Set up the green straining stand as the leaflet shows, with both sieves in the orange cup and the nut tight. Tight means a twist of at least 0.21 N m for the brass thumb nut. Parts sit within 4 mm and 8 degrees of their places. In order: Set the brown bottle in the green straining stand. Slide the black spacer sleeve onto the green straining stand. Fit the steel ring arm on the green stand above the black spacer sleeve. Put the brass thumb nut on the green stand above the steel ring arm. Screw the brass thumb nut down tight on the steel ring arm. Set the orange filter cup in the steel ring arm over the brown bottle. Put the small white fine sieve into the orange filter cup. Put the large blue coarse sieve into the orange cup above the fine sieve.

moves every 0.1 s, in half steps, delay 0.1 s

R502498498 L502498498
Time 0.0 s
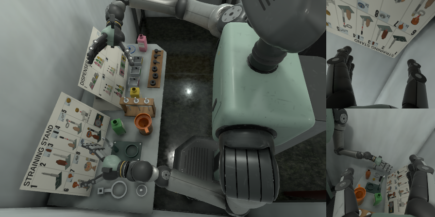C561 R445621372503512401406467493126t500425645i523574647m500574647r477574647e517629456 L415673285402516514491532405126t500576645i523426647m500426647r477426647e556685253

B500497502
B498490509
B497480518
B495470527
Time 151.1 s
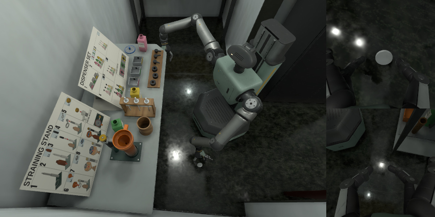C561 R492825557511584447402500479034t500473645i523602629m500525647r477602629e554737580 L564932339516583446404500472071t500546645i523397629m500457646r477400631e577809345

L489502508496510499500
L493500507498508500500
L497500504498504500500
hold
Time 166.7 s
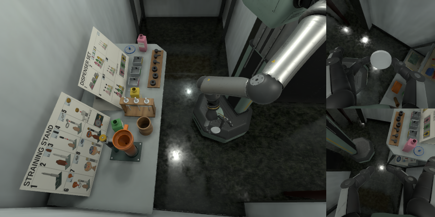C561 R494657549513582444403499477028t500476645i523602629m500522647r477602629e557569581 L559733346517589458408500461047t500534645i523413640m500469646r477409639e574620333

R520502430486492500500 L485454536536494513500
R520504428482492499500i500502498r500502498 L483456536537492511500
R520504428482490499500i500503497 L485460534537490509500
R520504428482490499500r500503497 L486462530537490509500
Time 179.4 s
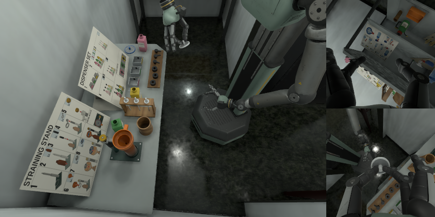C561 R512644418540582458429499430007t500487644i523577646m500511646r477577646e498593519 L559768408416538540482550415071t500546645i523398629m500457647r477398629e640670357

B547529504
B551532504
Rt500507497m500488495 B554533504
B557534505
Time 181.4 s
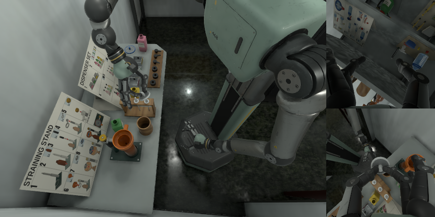C561 R470644351541582460431500427007t500487644i523577646m500511646r477577646e451593452 L516768344415538537485550415071t500546645i523398629m500457647r477398629e599670295

hold
hold
R494502489502500502500e496484485
R486508474503500505500e492472471
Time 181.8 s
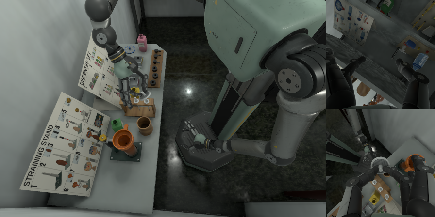C561 R470644351541582460431500427007t500487644i523577646m500511646r477577646e451593452 L517768344415538537485550415071t500546645i523398629m500457647r477398629e599670295

R479518461509502509500e493460449
R475528450516504514500e493456422 Le498500500
R468534441521504519500t500508497i500501499m500487494e496448400
R463542434523504524500t500510496m500484493e505456383
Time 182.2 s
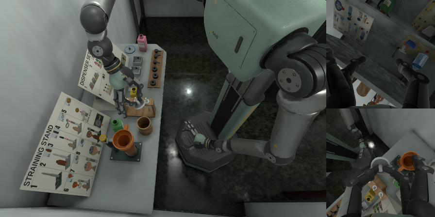C561 R464649342534588468430501428007t500487644i523577646m500511646r477577646e449585441 L517768344415538537485550415071t500546645i523398629m500457647r477398629e599670295

R460542430524506528500t500512495m500481491e517454371
R462544430524506528500t500513494m500479489e530456363
R461540432522506527500t500515493m500477488
R464540438521504525500t500516492m500475486
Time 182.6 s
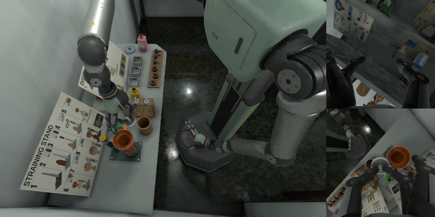C561 R455658329519597483428502431006t500487644i523578645m500511646r477577646e452575413 L516768344415538537485550415071t500546645i523398629m500457647r477398629e599670295

R470538445519504523500e556490381
R474536454516504518500t500516492m500474486e558496395
R480536469510502514500t500517492
R490538484505502509500m500473485
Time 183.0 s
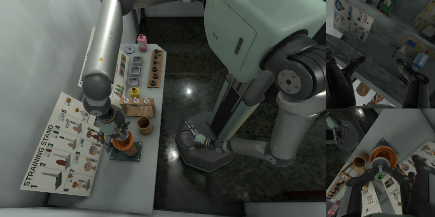C561 R446668316503600498426501433006t500488644i523578645m500511646r477577646e462573388 L517768344415537537485550415071t500546645i523398629m500457647r477398629e599670295

R497532495t500515493i500499501m500476487
R500522502500500502500t500509496m500484493r500499500
R501512504t500507498m500488495
hold
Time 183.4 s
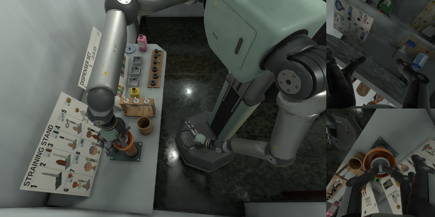C561 R445674315500600500425500434006t500487644i523578645m500511646r477576646e465577382 L517768344415538537485550415071t500546645i523398629m500457647r477398629e600670295

Rr500501499
Rt500508497
hold
Rt500507497m500489496
hold
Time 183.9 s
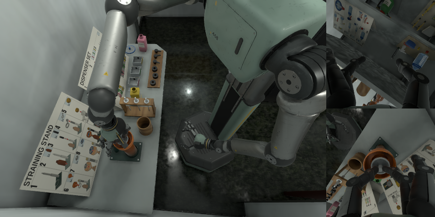C561 R445674314500600500425500434007t500487645i523577646m500511646r477577645e465578382 L517768344415537537485550415071t500546645i523398629m500457647r477398629e600670295

Rm500490496
hold
R503502505
R503506505
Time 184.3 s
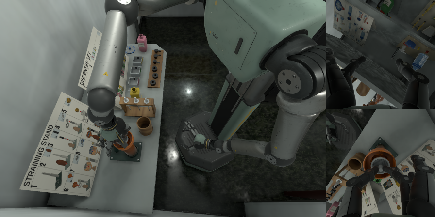C561 R445674314500600500425500434007t500487645i523577646m500511646r477577645e465578382 L517768344415538537485550415071t500546645i523398629m500457647r477398629e600670295

R503510505498500502500
R501510504
R501510504t500506498
R503510505
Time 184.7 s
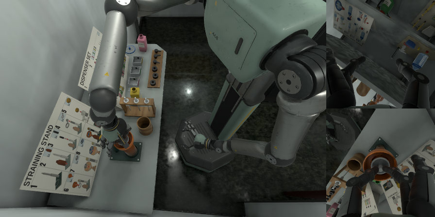C561 R446676315499600499425499434007t500487645i523577646m500511646r477577645e464579383 L517768344415538537485550415071t500546645i523398629m500457647r477398629e600670295

R504510503
R502508502
R501508504
R501508504
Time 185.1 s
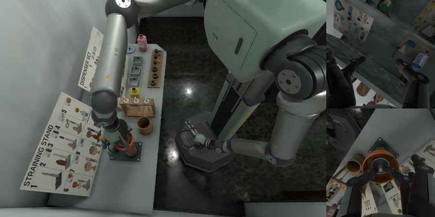C561 R446679315499600499425499434007t500487645i523577646m500511646r477577645e464580382 L517768344415538537485550415071t500546645i523398629m500457647r477398629e600670295

R500508502
R500510502
R502510502
R501510504
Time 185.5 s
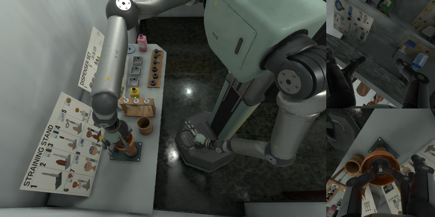C561 R446681315499600499425499434007t500487645i523577646m500511646r477577645e464582382 L517768344415538537485550415071t500546645i523398629m500457647r477398629e600670295

R501508504
R501508504
R502508502
R502508502
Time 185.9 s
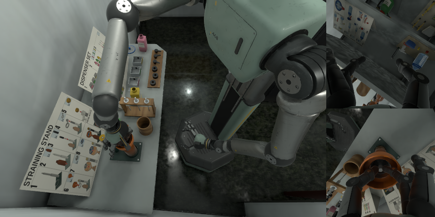C561 R446684315499600499425499434007t500487645i523577646m500511646r477577645e464584382 L517768344415538537485550415071t500546645i523398629m500457647r477398629e600670295

R502498502
Rt500507497i500501499m500489495
hold
hold
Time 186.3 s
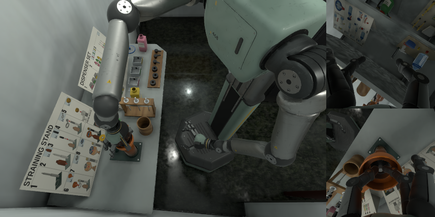C561 R446684314499600499425499433007t500487645i523577645m500511646r477577645e465584382 L517768344415538537485550415071t500546645i523398629m500457647r477398629e599670295

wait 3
Rt500503499m500495498
Rt500499500m500500501
Rm500501500
Rt500499500
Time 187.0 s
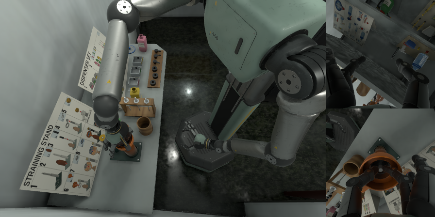C561 R446684314499600499425499433008t500486645i523578645m500512647r477577645e465584382 L517768344415538537485550415071t500546645i523398629m500457647r477398629e599670295

Rt500499500m500501499
Rt500498500i500503499m500503500r500503499
Rt500496500m500505500
Rt500495500
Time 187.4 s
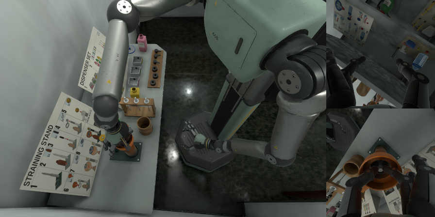C561 R446684314499600499425499433009t500486645i523578645m500512646r477577645e465584382 L517768344415538537485550415071t500546645i523398629m500457647r477398629e599670295

Rm500506500
Rt500495500
Rt500495501m500507501
Rt500494501m500508502
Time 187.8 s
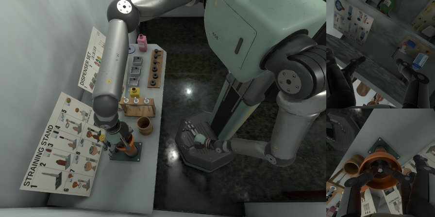C561 R446684314499600499425499433009t500485644i523581644m500512645r477580644e465584382 L517768344415538537485550415071t500546645i523398629m500457647r477398629e599670295

Rm500509502
Rm500510502
R501500504t500493501m500511502
hold
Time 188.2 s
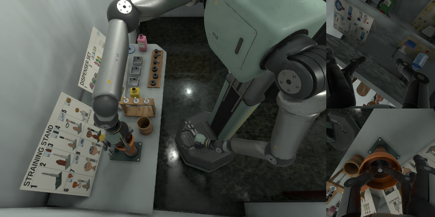C561 R446684315500600499425499433010t500484644i523581644m500512645r477580644e465584382 L517768344415537537485550415071t500546645i523398629m500457647r477398629e599670295

Rt500493502m500512502
Rt500493502
hold
Rt500493502m500513503
Rt500492502
Rm500514503
Rt500492503m500514503
hold
Ri500507496r500507496
R502502502t500498501i500522485m500504501r500523485
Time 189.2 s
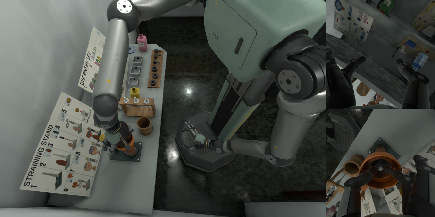C561 R446683315500600499425499433013t500483645i523581644m500514646r477580644e465584382 L517768344415537537485550415071t500546645i523398629m500457647r477398629e599670295

R502500502t500504498i500518488m500494498r500520488
Rt500508497i500506496m500488496r500507496
Ri500493505r500495504
Rt500498501i500505496m500505502r500504496
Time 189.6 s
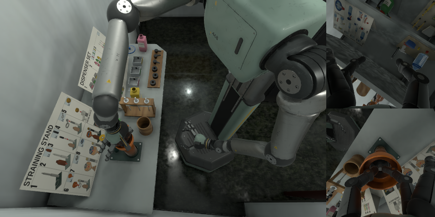C561 R446684314499600499425499433005t500487643i523597634m500509644r477597634e465584382 L517768344415538537485550415071t500546645i523398629m500457647r477398629e599670295

Rt500496502m500508503
Rt500495502m500508503
Rt500497501i500503497m500504501r500506495
Rr500503498
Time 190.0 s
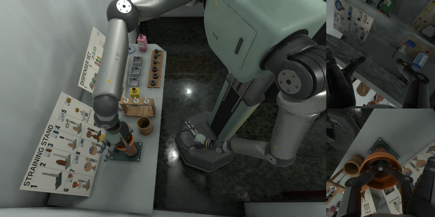C561 R446683315499600499425499434011t500485645i523602630m500514647r477599633e465584382 L517768344415537537485550415071t500546645i523398629m500457647r477398629e600670295

Rr500504496
R502498502t500498501m500504501r500502498
R501496504
R501494504t500497501
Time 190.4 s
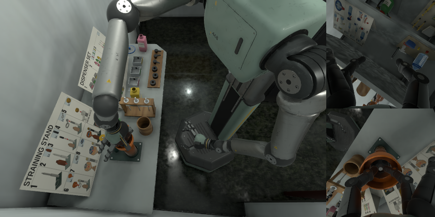C561 R446683315499600499425499434012t500484645i523602629m500514647r477602630e465584382 L517768344415538537485550415071t500546645i523398629m500457647r477398629e600670295

R502494502
R502492502
R502488502t500499500m500502500
R501486504m500500499
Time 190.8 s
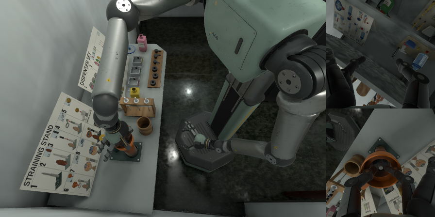C561 R446682315499600499425499434017t500482646i523602629m500517647r477603629e464583382 L517768344415538537485550415071t500546645i523398629m500457647r477398629e600670295

R501488504t500501499m500498499
R499492504
hold
R502496502t500501500
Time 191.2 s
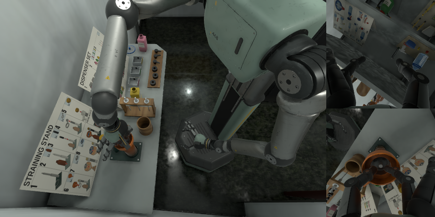C561 R446680315499600499425499434015t500483645i523602629m500516646r477603629e464582382 L517768344415538537485550415071t500546645i523398629m500457647r477398629e600670295

hold
hold
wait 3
R501500506
hold
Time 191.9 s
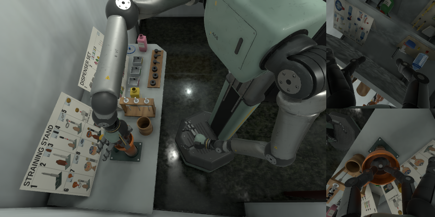C561 R446680314499600499425499433014t500484645i523602629m500515646r477603629e464581382 L517768344415538537485550415071t500546645i523398629m500457647r477398629e600670295

hold
hold
R499478504t500497500m500503500
R501458506t500493500m500506500
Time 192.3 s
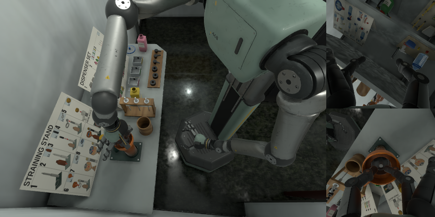C561 R446680315499600499425499433014t500484645i523602629m500515646r477603629e464582383 L517768344415538537485550415071t500546645i523398629m500457647r477398629e600670295

R499448522t500490500m500509500
R498450544498502500500t500492500
R491470576496506499500e458474579
R488494599496508499500e453484600
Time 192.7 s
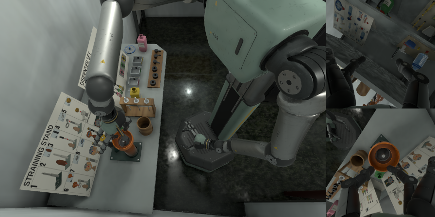C561 R445670321499600498425498434030t500475645i523602629m500523646r477603629e461575389 L517768344415537537485550415071t500546645i523398629m500457647r477398629e599670295

R486504609494510499500
R488508609492512499500
R488508609492512499500
R488506609492514499500e482504623
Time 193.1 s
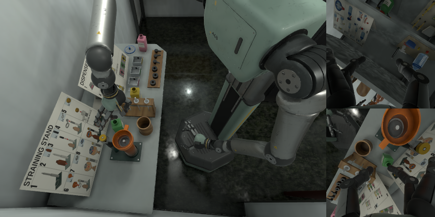C561 R443670341498600494420495440033t500474645i523602629m500524646r477603629e452574414 L516768344415538537485550415071t500546645i523398629m500457647r477398629e599670295

R489506607492514499500
R489506607492514499500
R488506609490514499500
R488506609490514499500e522510626
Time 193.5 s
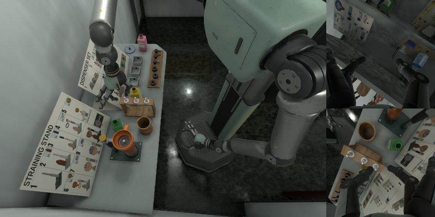C561 R441672367497599486414491450033t500474645i523602629m500524646r477603629e450576442 L517768344415538537485550415071t500546645i523398629m500457647r477398629e600670295

R488506611492512499500
R486506609492512499500
R488508609492514497500
R488508609490514497500
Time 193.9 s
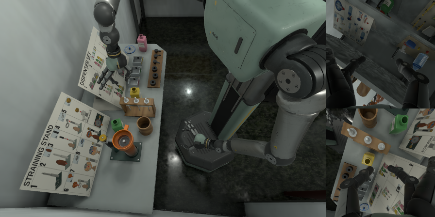C561 R438674391497598480409488460033t500474645i523602629m500524646r477603629e458579469 L517768344415538537485550415071t500546645i523398629m500457647r477398629e599670295

R489506607490514499500
R489506607492514499500
R489506607492514497500
R487506605490512497500
